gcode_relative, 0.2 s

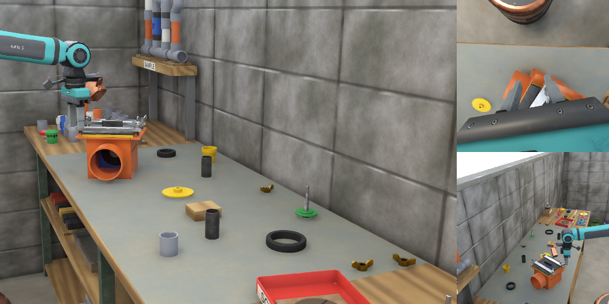R 459 301 189, 0 -1 -100, -59 81 -1, 45. Camera 781 -1529 547, 9 97 -24, 100 -9 2

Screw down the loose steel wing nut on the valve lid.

G91 G1 X2.0 Y15.3 Z0.0 A0.0 B0.0 C0.0 S45.8
